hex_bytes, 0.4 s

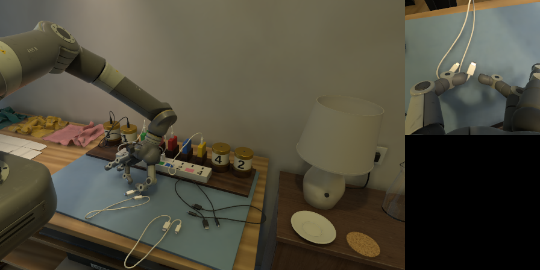R -234 587 739, -37 85 -37, -79 -8 61, 22, tips 0 -24 158, 30 124 157, 0 22 160, -30 124 158. Base. Camera 627, 2 45 89, 100 -4 0

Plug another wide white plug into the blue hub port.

7BF8128CA873827768DB4800800800800800800800800800800800800800800800
